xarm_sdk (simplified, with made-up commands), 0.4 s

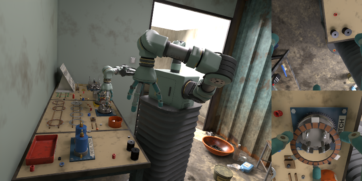R 267 -454 112, -1 1 -100, -65 76 1, 94, tips 0 -56 147, 48 27 147, -47 27 147. L 495 215 343, 0 0 -100, 0 -100 0, 142, tips 0 82 147, 71 -41 147, -71 -41 147. Base. Camera 937 683 550, -63 -73 -24, -77 62 13
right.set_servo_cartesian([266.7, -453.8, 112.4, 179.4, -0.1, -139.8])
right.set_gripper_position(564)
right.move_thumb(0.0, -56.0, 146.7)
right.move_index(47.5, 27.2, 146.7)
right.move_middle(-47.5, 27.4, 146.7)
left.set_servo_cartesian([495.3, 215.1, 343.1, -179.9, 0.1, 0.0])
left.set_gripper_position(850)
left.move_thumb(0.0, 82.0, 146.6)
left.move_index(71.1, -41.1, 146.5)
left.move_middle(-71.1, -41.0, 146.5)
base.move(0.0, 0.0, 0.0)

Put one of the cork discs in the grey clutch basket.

right.set_servo_cartesian([266.9, -452.1, 81.0, 179.3, -0.1, -140.2])
right.set_gripper_position(476)
right.move_thumb(0.0, -40.4, 145.3)
right.move_index(25.1, 14.3, 143.5)
right.move_middle(-25.0, 14.5, 143.6)
left.set_servo_cartesian([495.4, 215.2, 343.0, -179.9, 0.1, 0.0])
base.move(0.0, 0.1, 0.0)
